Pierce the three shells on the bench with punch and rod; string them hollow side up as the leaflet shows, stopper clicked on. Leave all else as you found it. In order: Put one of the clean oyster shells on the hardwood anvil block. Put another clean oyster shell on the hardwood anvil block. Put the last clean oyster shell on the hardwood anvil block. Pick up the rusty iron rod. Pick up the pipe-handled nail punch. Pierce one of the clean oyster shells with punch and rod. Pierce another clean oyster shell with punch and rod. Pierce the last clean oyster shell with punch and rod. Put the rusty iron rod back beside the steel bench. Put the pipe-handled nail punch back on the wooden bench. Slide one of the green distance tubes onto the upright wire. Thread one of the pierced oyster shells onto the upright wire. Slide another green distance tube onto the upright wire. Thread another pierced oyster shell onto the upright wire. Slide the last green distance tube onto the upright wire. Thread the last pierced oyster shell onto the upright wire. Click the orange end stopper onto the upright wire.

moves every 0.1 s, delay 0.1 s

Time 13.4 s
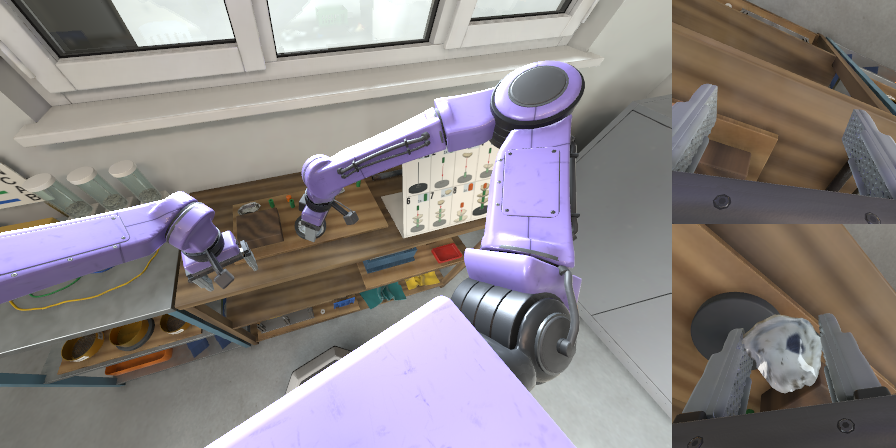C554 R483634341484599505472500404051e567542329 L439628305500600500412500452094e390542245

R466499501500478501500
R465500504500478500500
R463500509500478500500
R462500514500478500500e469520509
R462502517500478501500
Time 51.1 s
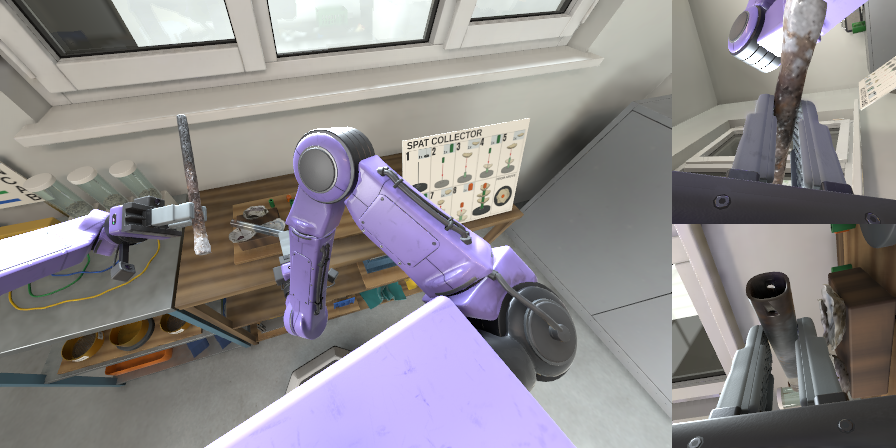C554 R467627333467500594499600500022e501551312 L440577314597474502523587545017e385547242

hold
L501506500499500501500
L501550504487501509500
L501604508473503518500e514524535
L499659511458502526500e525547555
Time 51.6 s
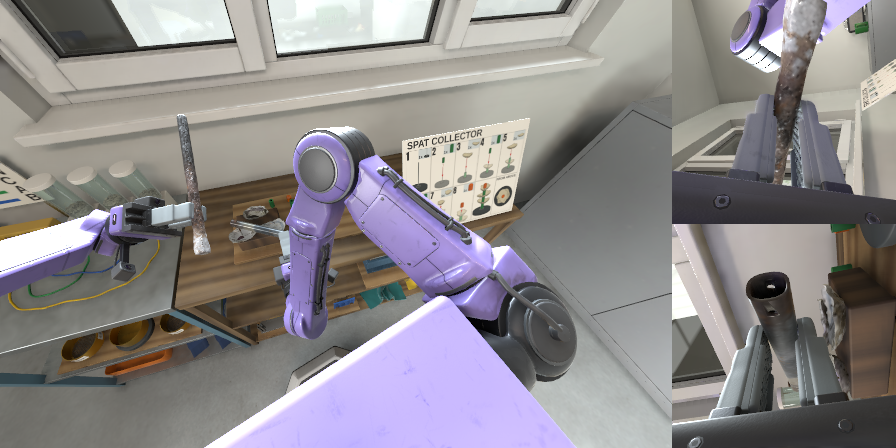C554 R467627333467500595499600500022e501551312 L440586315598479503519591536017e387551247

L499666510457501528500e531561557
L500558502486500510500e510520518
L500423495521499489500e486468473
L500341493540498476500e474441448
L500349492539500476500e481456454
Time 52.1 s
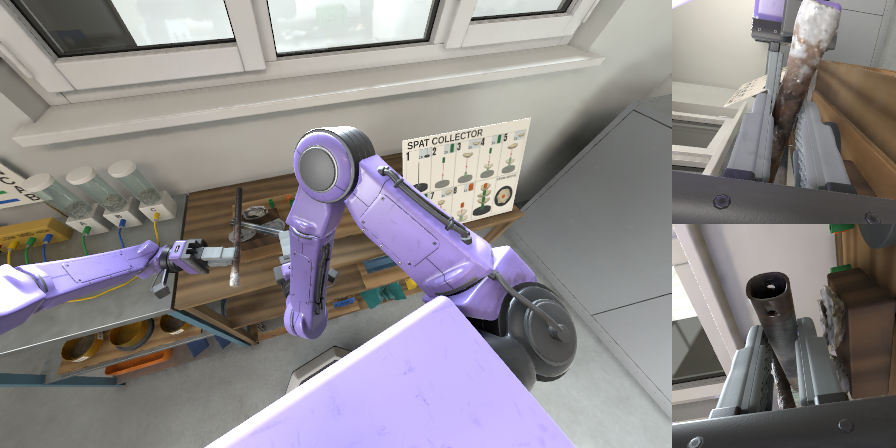C554 R467627333467500594498600500022e501551311 L440610316600493504506599515018e389553250

L501447495514501491500e494486484
L500556502485501509500e507514517
L499649508461500523500e520546546
L498665509457500526500e528561551
L500557501486499510500e509520518
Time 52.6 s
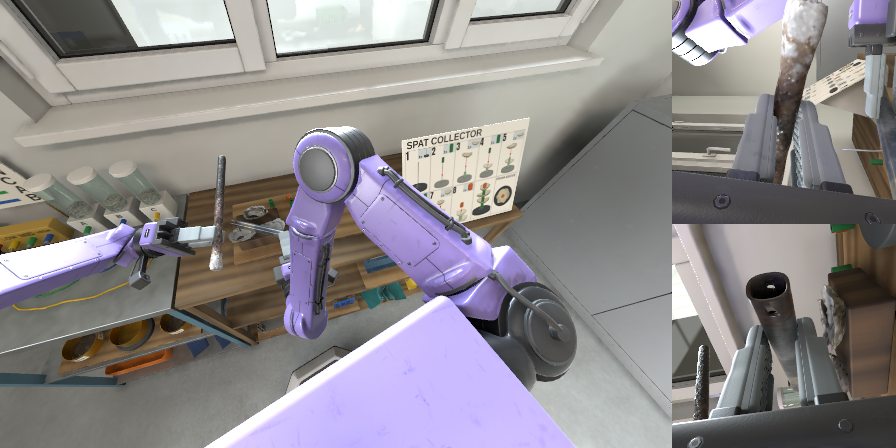C554 R467627333467500594499600500022e501551312 L440616317600497504503600509017e392562258

L501422495521499489500e486467473
L501341493540498476500e475440449
L501348492539500477500e481455454
L501447496514500492500e494485484
L500555502486501509500e507513516
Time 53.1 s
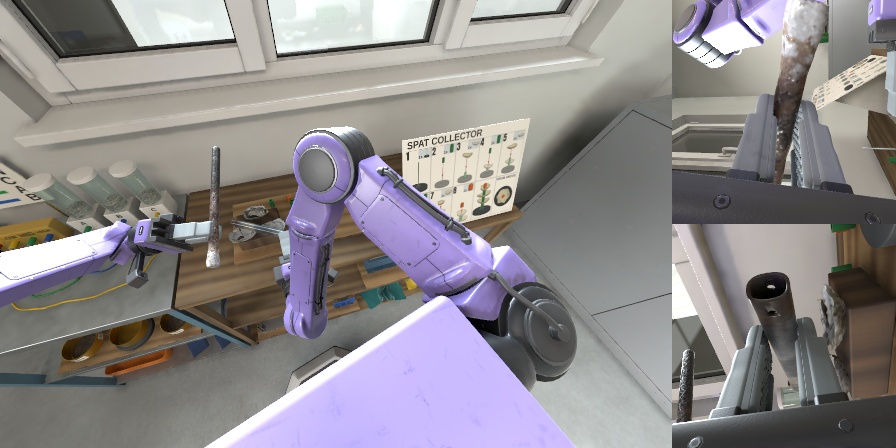C554 R467627333467500595499600500022e501551313 L440584315598479501519591538017e386549245

L499649508461500523500e521545547
L498664509457500526500e529562554
L499556501486500510500e510519518
L501421494521499489500e486467473
L501340493541498476500e474440448
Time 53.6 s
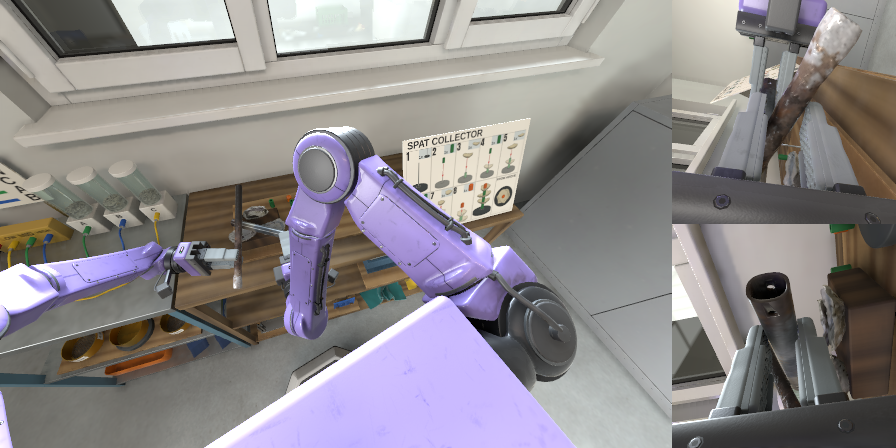C554 R467627332467500594498600500022e501551311 L440625316600501503498600503021e391560255

L501347493539499476500e480455453
L500445496515500491500e493486483
L500554502486501508500e507514517
L499648508461500523500e521545547
L498664509457500526500e529561553
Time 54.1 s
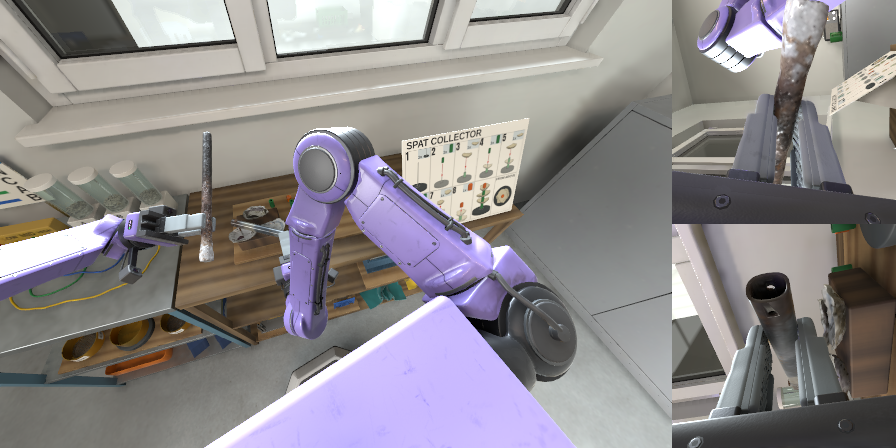C554 R467627333467500595499600500022e500551312 L440600316599487503512596524017e389555253

L499557502487500510500
L501421495522499489500
L501339493541498476500e474439448
L501338492541500475500e481452452
L500393494528500483500
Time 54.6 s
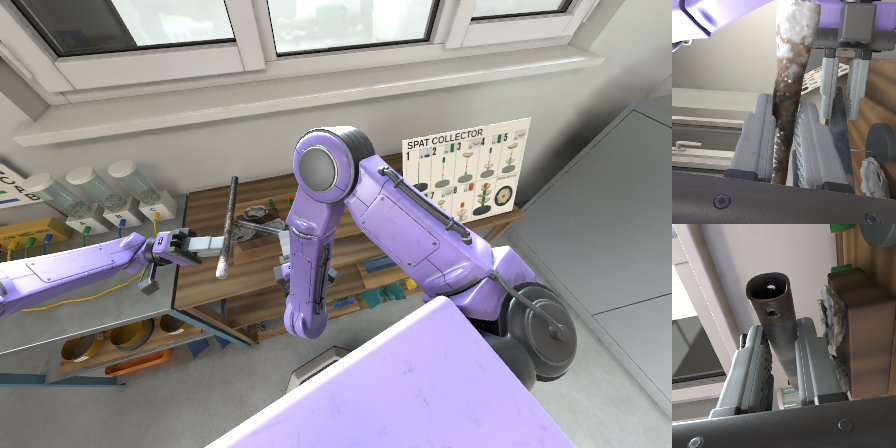C554 R467627333467500594499600500022e501551312 L440595315599485503514595529017e387550246

L499447498514501491500
hold
hold
hold
hold
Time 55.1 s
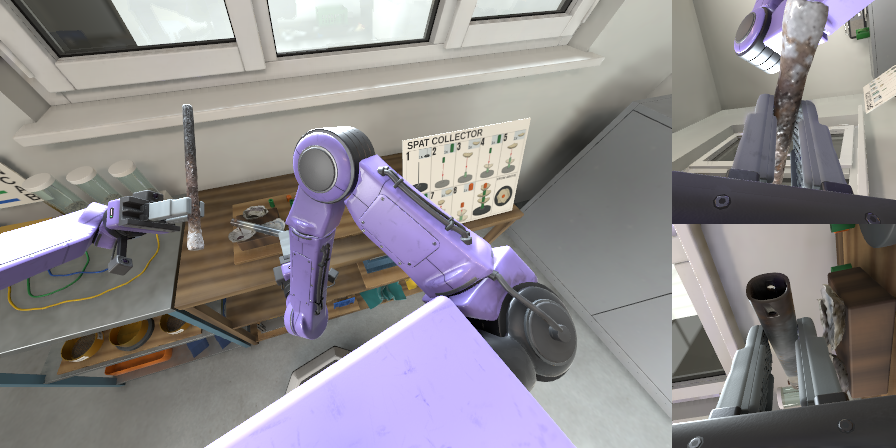C554 R467627333467500594499600500022e501551312 L440576314596474498524586544017e386548243

hold
R501497500499500499500 L502498502500496498500
R501494499499499499500e509496508 L502498504499493496500
R501496499499499499500e508498508 L501498503499493496500
R500501499e502502504 L501498501
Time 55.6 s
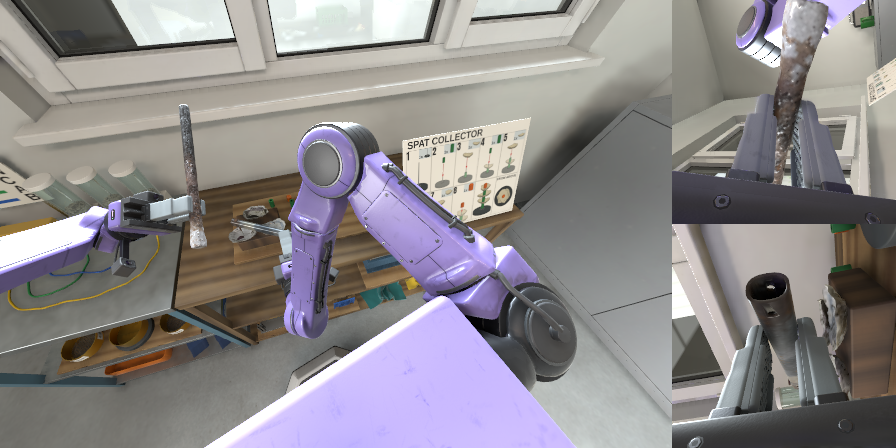C554 R467626332466502594500600498022e503550314 L440575316595470505525586544017e385547241

Re498503500
hold
hold
hold
hold
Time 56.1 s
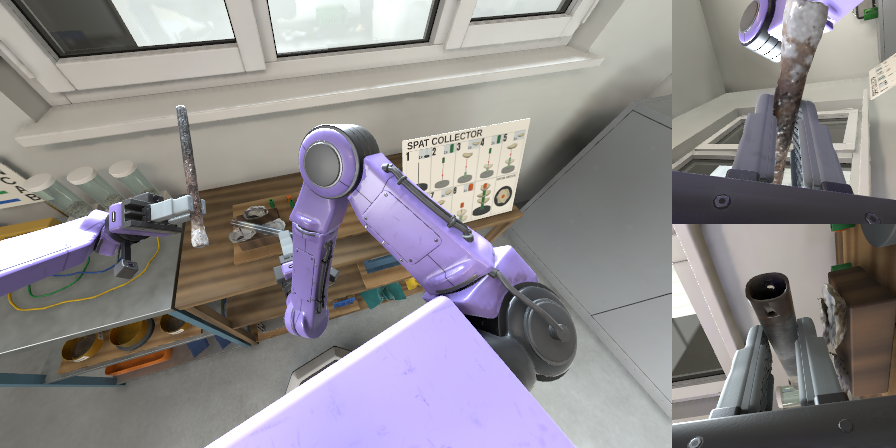C554 R467627333466501594499600499022e502551314 L440576316595470506525586544017e385547241

hold
hold
L501551502488500509500
L501608504473500518500e512521532
L499668506457500527500e523542552
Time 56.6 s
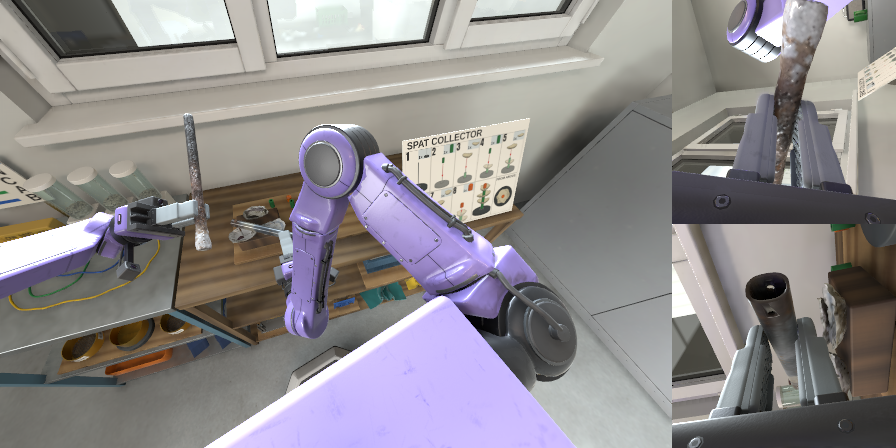C554 R467627333466501594499600499022e502551314 L440592317598480509516594531016e386550246

L498670504457500528500e529553554
L501559500486500511500e510517518
L503423497520499489500e488471475
L502341497540499475500e477447450
L499349494538500476500e481461454
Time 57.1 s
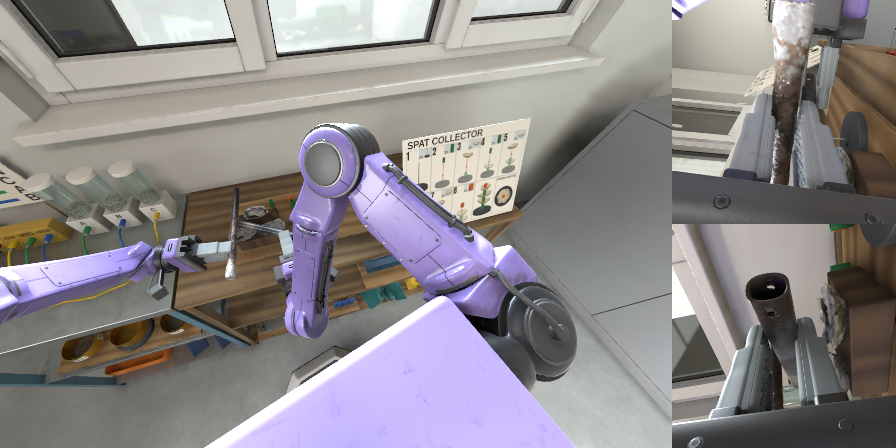C554 R467627333466501594499600499022e503551314 L441602317599487511510597523017e388552249

L498447496513500492500e493488483
L499556501485500509500e506513516
R500501501 L499650505461500523500e519542546
L498666505457500526500e527555553
L501558500486500510500e510518519
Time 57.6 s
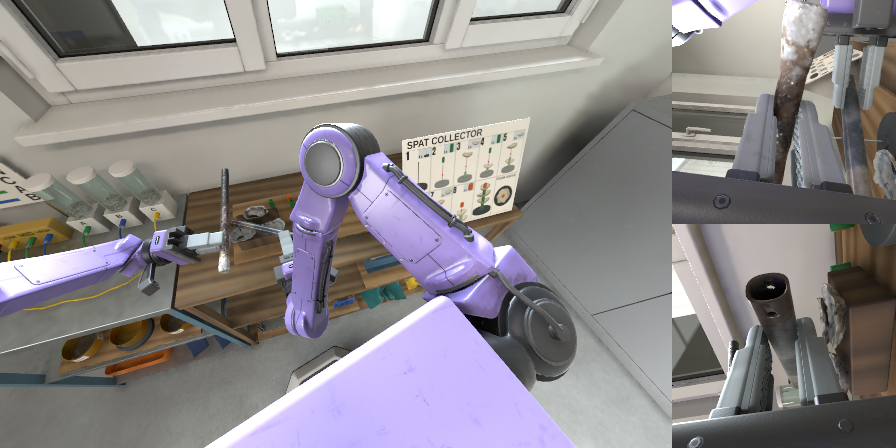C554 R467627333466501594499600499022e503551314 L440624317599501511499600502020e392560256

L504422498521499489500e489470476
L503340496540499475500e476448450
L499347494539500476500e480461454
L497446496514500491500e492489482
L498555501486500508500e505514515
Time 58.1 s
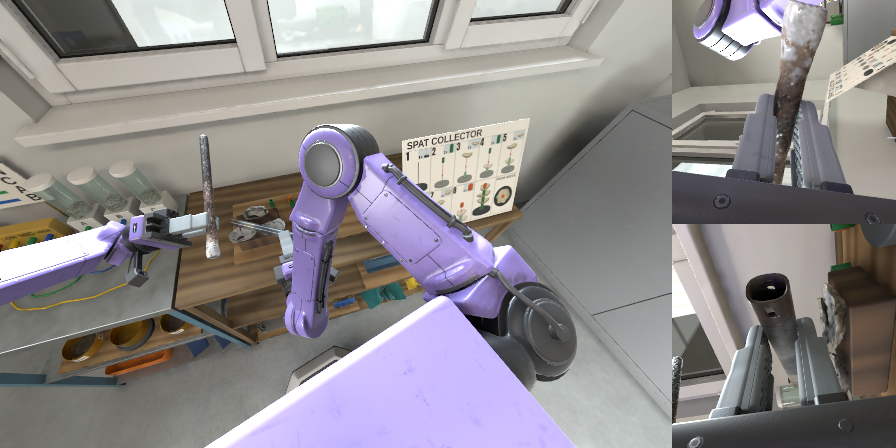C554 R467627333466501594500600499022e502551315 L440584317597476508519590538017e386548244

L499649505461500523500e519542546
L499665504457500526500e526555552
L501557500486500510500e511517520
L503422498521499489500e488471475
L502338497539499475500e476448450
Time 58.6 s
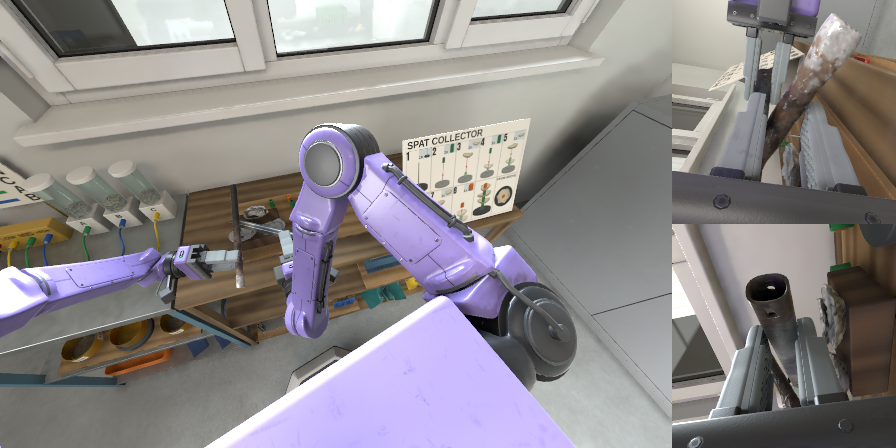C554 R467627333466501594499600498022e503551314 L440619317599498512501600509019e391558254

L499347494539500476500e480462454
L498445496514500491500e493488483
L499555501486500508500e506514517
L499648505461500523500e520541547
L498664504458500526500e526556553
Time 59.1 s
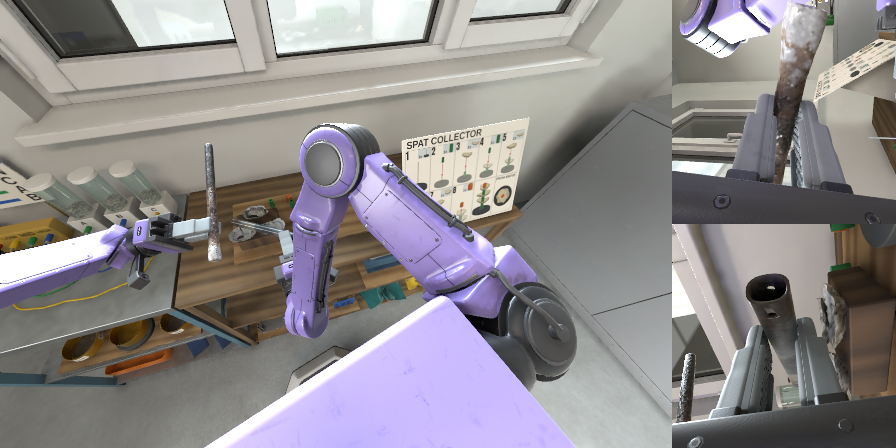C554 R467627333466501594499600499022e502551314 L440608317599491512507598516017e389554251

L501556500487500510500e510517519
L504422497521499489500e488470475
L503339497539499476500e477446451
L500338494541500475500e480460452
L497392495528501483500e488480469
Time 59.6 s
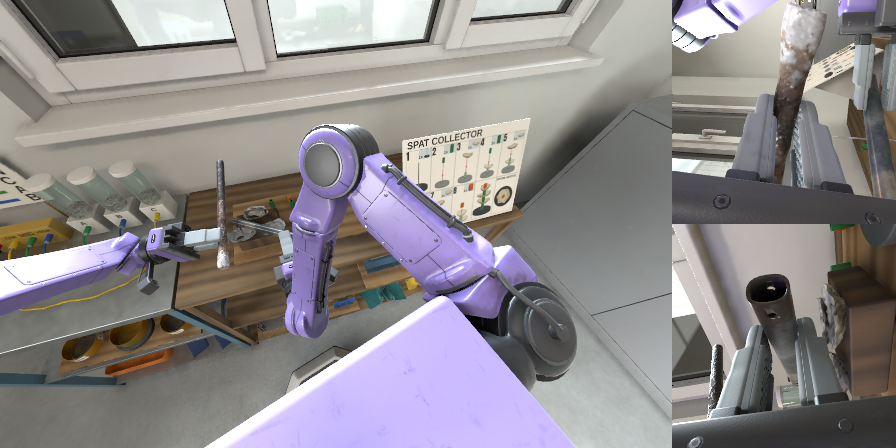C554 R467627333466501594499600499022e502551314 L441589317597479509517593534017e387549246

L498446497514501491500e495493486
hold
hold
hold
hold
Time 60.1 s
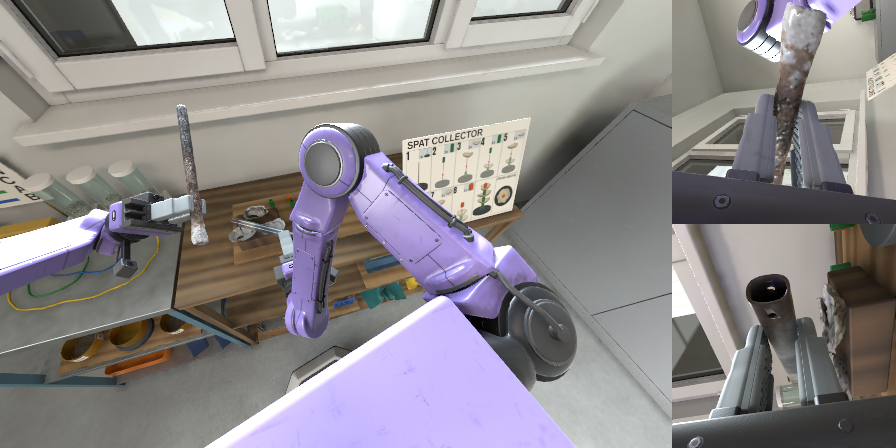C554 R467626333466501594499600499022e503551314 L440576316595470506524587544017e385547242

hold
R501498499500498499500 L501498503503501500500
R501496498500496499500 L501498506503502500500
R501498499 L501498506503502500500
R501501500500498500500
